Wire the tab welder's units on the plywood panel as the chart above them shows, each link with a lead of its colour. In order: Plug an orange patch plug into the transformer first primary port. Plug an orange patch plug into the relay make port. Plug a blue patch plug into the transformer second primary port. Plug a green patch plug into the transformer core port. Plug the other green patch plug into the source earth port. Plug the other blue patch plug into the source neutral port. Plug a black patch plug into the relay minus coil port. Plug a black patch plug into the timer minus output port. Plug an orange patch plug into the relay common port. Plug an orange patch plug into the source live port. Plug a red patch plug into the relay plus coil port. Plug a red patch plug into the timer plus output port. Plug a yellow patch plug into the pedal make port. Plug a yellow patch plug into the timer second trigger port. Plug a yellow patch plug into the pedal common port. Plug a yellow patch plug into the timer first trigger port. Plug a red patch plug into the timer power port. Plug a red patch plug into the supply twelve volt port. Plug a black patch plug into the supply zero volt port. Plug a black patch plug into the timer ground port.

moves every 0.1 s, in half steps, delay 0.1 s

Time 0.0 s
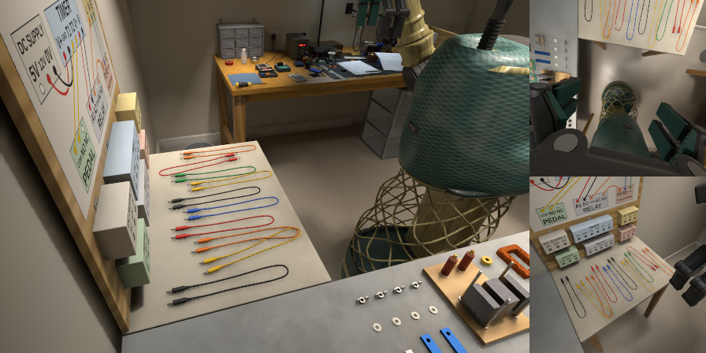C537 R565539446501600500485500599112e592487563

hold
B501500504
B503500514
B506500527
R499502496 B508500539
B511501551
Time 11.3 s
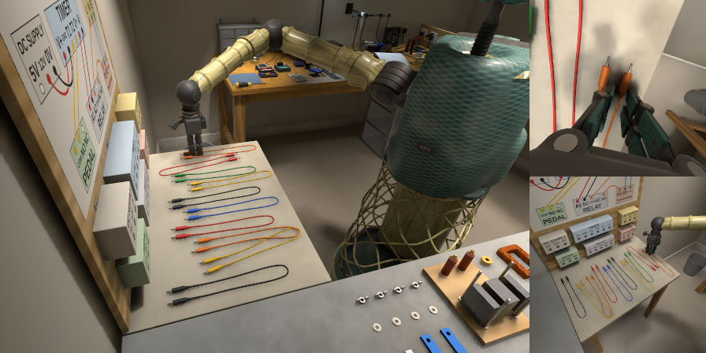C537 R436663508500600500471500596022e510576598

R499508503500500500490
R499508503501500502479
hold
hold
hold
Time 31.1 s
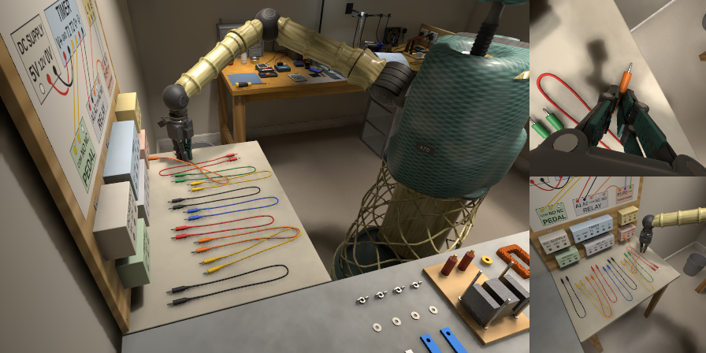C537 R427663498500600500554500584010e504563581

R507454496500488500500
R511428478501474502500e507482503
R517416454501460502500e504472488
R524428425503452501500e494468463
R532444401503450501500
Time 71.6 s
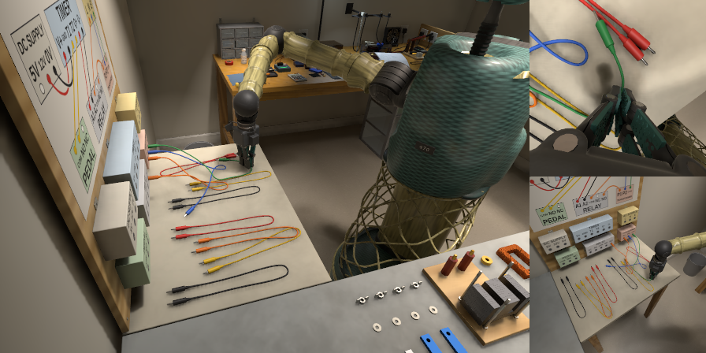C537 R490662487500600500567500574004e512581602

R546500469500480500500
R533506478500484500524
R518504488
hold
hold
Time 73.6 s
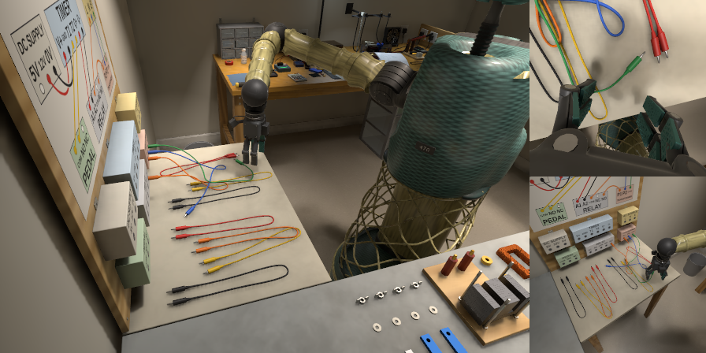C537 R494652486500600500528500596078e513579604

hold
hold
R485502506500514500460
R467506512500530500460
R457510519500544500460
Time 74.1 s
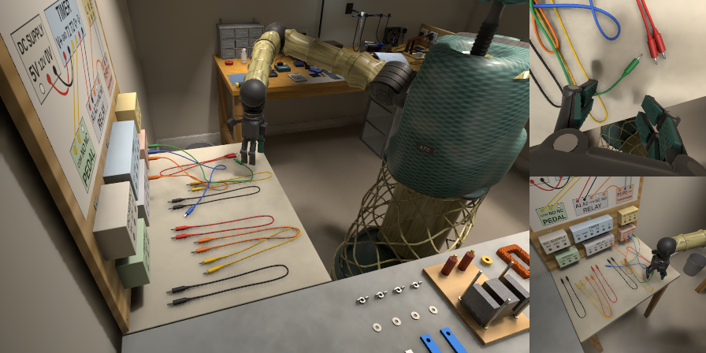C537 R490652487500600500538500592052e514580604

R454516521500548500470
R466528514500538500500e501518504
R483536507499524503500
R494534502499512503500
R500526500
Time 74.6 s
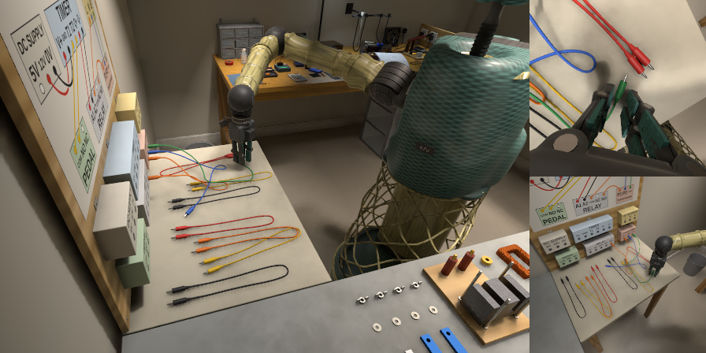C537 R483660491500600500564500577022e514584605

R502518499
R502512499
R503506501
hold
R502506499
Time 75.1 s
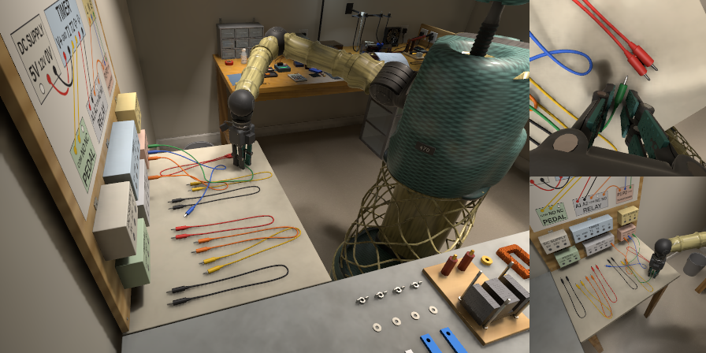C537 R483662491500600500564500577022e514584605

hold
R502506499500500500478
hold
hold
hold
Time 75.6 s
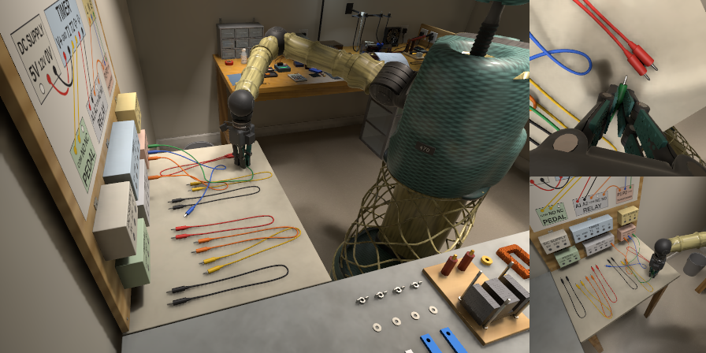C537 R483663491500600500564500577010e514584605

hold
hold
R503478498500496500500
R502450496500490500500
R492418498501478502500
R477398498503470501500
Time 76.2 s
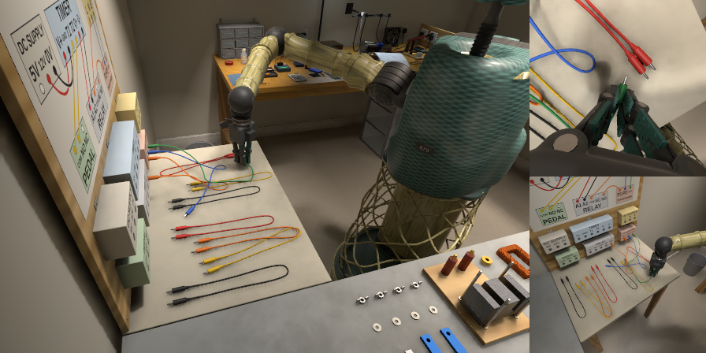C537 R482656490500600500560501580010e514583606

R458394502503464501500
R438398505503460501500
R426402509501460502500e495468486
R422406509501460502500
R420412511501460502500
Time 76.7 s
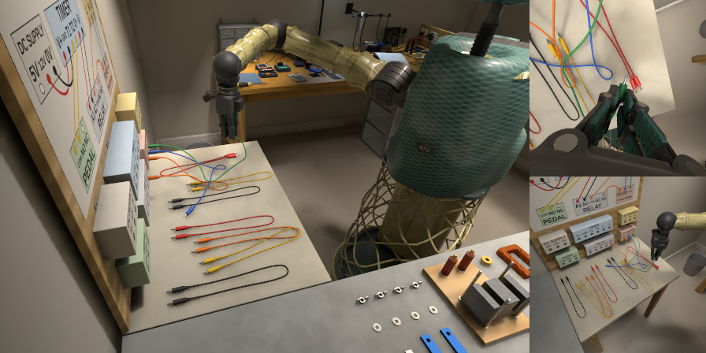C537 R467628492499600500528500596010e514574602

R419412509502460503500
R414416508502462503500
R407424505501462504500
R397446502501460504500e484460451
R392470498501462504500e478468442
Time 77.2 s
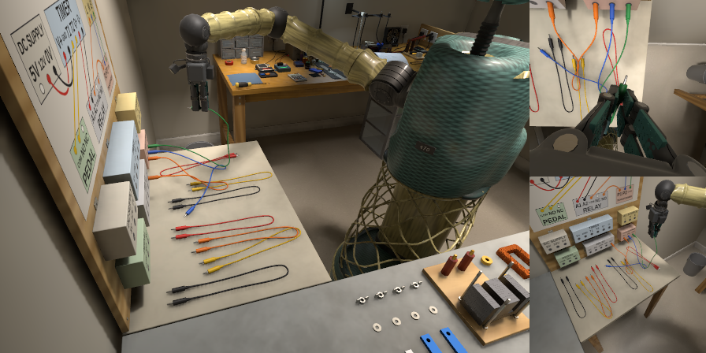C537 R443606494498600499490500600010e511561592

R397506490499472503500e476476439
R408534485499482503500e474486440
R429536485501490504500e476496451
R452524486
R477512491
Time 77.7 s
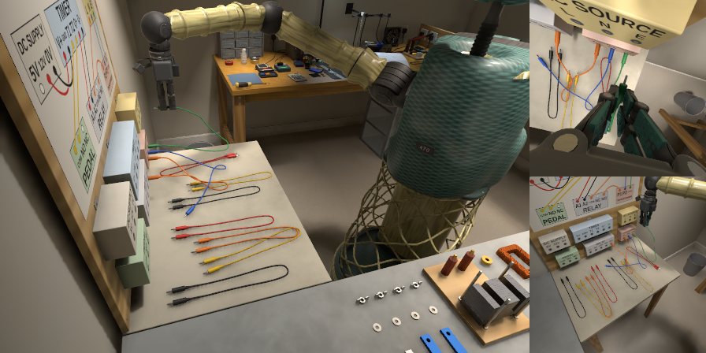C537 R418609492497600499470500596010e504557577

hold
hold
hold
hold
hold
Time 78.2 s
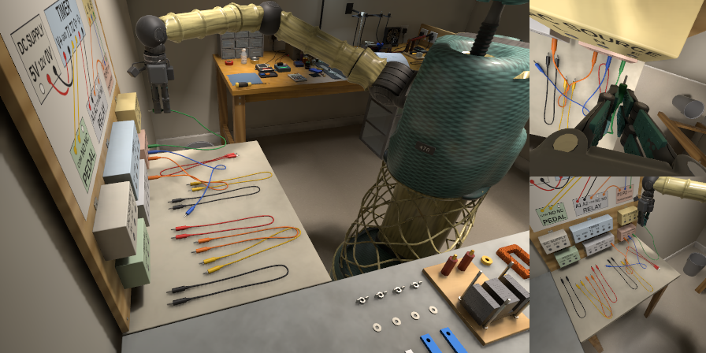C537 R417610491496600499471500596010e504557577

R502498499
hold
hold
hold
hold
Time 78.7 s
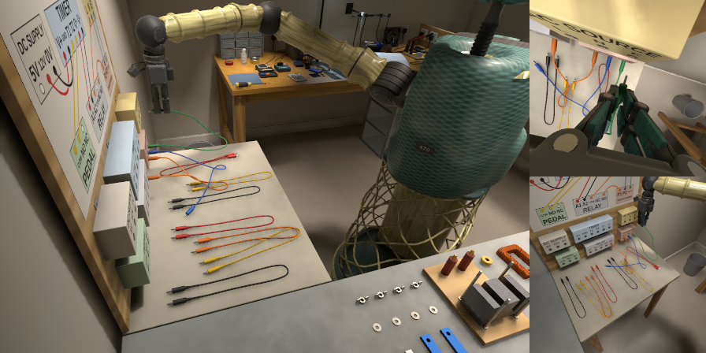C537 R417611491496600499471500596010e504557577

R492496496
R483494490
R478494489
R480498492
R484498494
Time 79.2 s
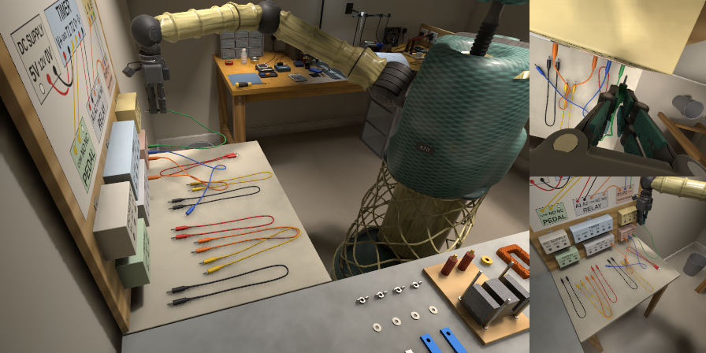C537 R413610489497600499471500596010e503555572

R488498496
R489498495
R492498496
hold
hold
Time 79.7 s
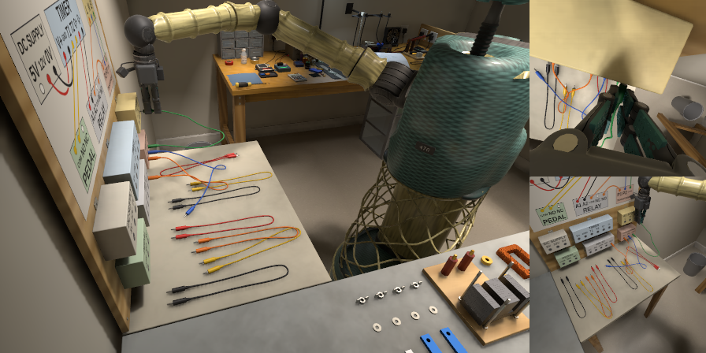C537 R410610488497600499471500596010e502555569

hold
R493498497
R489498495
R487498495
R487498495
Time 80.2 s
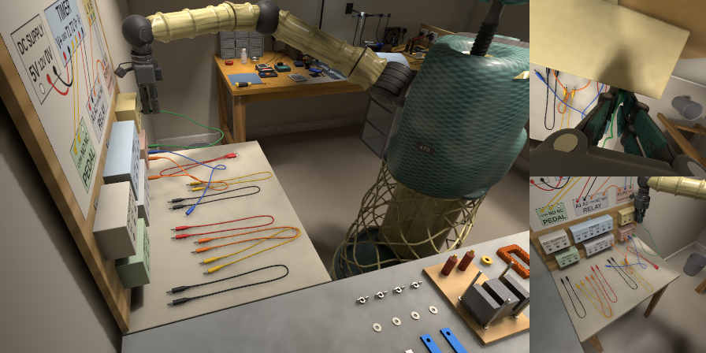C537 R408610488497600499471500596010e501555567

R485498496
R485498496
R491498497
hold
hold
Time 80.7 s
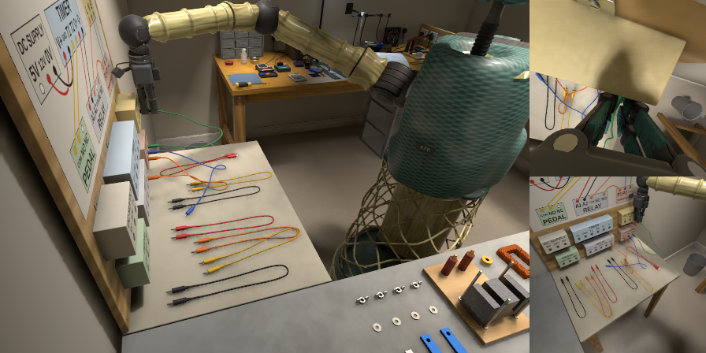C537 R407610488498600499471500596010e501554565

R496500498
R500500500499500503514
hold
hold
hold
R504496499
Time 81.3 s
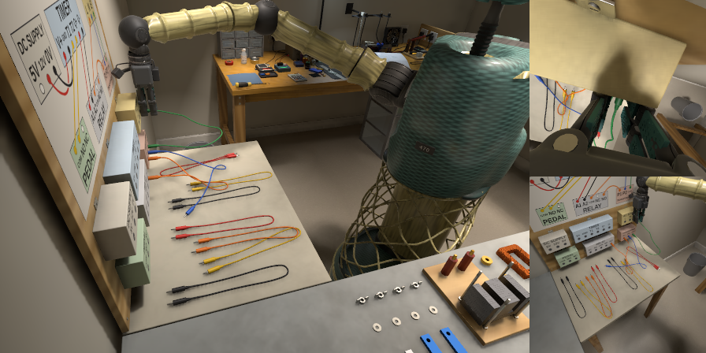C537 R407610488497600499471500596024e501554566

hold
hold
R513476498e504500509
R529456497
R565460492500494500500
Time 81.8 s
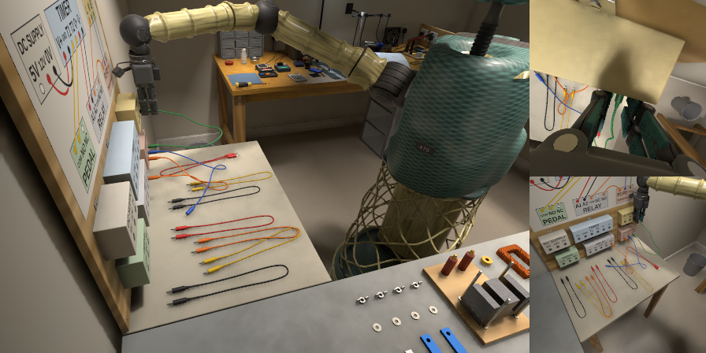C537 R409607488497600499470500596024e502554568

R600476483500488500500
R617492476500480500500e522508560
R618504468501472497500e515514548
R608524453502470496500e507512524
R596542438501470497500e497506499
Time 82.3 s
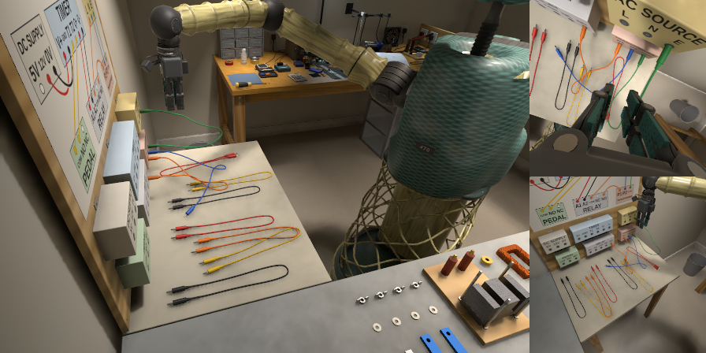C537 R436604482496600499454500589024e507555581

R578560423501470497500e489500476
R561568415501470497540e481496455
R546578411501470497540e476496439
R535582409501470497540e473498429
R529586410501470497540e473504424
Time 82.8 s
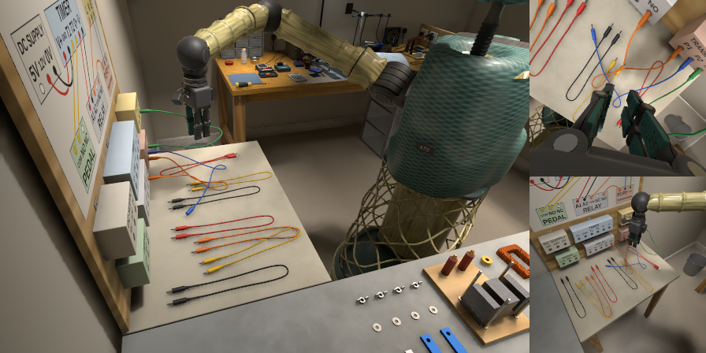C537 R453622460498600500432499573024e502554568

R527590414499470498540e474508423
R522594429499472498540e477516434
R517592447499474498530e479526447
R509578470499478498500e484526470
R502558489498486501500e490520485
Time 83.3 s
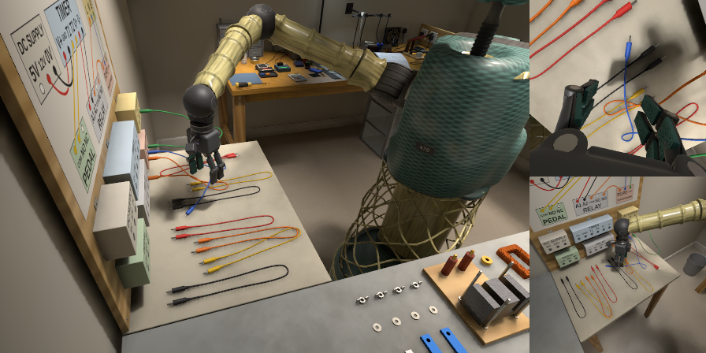C537 R459646442500600500415500553078e496558552

R501530497498492501500e495512496
R503510501
R502500499
hold
hold
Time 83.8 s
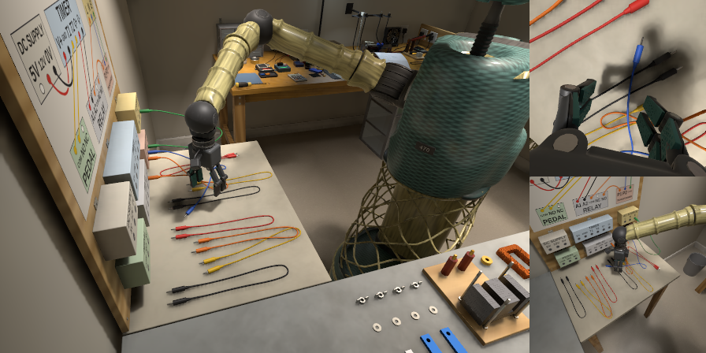C537 R459652441500600500412500548078e495560551

hold
hold
R489498483500498500460
R475498464500496500460
R465500444500496500460e491502436
R457502433500494500460e489508423
